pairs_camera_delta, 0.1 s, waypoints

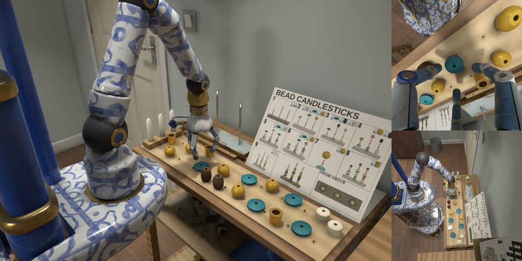R 16 69 1150, 4 88 48, 37 -46 81, 66, tips 0 -41 146, 35 20 147, -36 20 147. Base. Camera 688, -4 -88 -47

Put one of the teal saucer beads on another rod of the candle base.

position x=+2 y=+8 z=-4 rotation rx=-0.3 ry=+0.2 rz=+0.1 grip=+1 thumb thumb_x=+0 thumb_y=+1 thumb_z=+0 index index_x=+1 index_y=+0 index_z=+0 middle middle_x=+0 middle_y=+0 middle_z=+0 | base forward=+0 left=+0 turn_left=+0.0
